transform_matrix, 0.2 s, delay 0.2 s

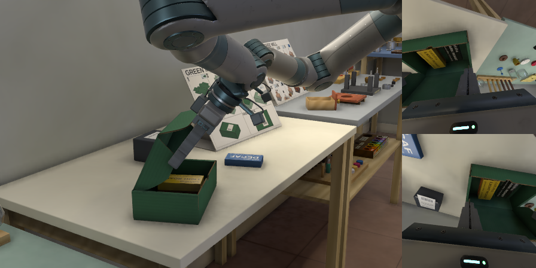R 636 -32 929, 59 12 -80, -20 98 0, 2. L 590 183 928, 59 12 -80, -20 98 0, 2. Base. Camera 130 1098 1278, 38 -88 -27, -92 -40 -2
right matrix: -0.780 -0.205 0.591 0.636 -0.164 0.979 0.122 -0.032 -0.604 -0.002 -0.797 0.929; gripper: 0.002
left matrix: -0.784 -0.204 0.586 0.590 -0.163 0.979 0.123 0.183 -0.598 0.001 -0.801 0.928; gripper: 0.002
base: 0.000 0.000 0.000

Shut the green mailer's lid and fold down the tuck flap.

right matrix: -0.546 -0.185 0.817 0.617 -0.089 0.983 0.163 -0.035 -0.833 0.016 -0.553 0.890; gripper: 0.000
left matrix: -0.543 -0.209 0.813 0.574 -0.124 0.978 0.169 0.178 -0.831 -0.009 -0.557 0.890; gripper: 0.000
